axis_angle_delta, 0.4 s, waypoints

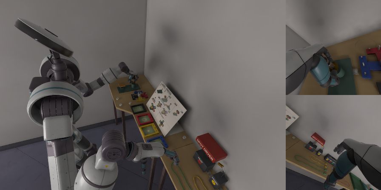R 395 -574 386, 27 -26 -93, 95 -11 30, 119, tips 21 -14 152, 30 130 154, 6 130 155. L 639 535 79, 0 -2 -100, -93 -38 1, 18, tips 26 -31 134, 27 -84 135, 9 -56 78. Base. Camera 200 -827 1019, 30 72 -62, 93 -36 3

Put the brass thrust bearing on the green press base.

right position: 0.0 0.0 0.0; thumb: 0.0 0.0 0.0; index: 0.0 0.0 0.0; middle: 0.0 0.0 0.0
left position: -0.1 0.0 -1.8; rotation: 0.06 -0.99 0.12 0.1; gripper: 0.3; thumb: 0.1 -1.6 -0.7; index: 0.2 1.4 -0.6; middle: 0.0 0.0 0.0
base: 0.0 0.0 0.0
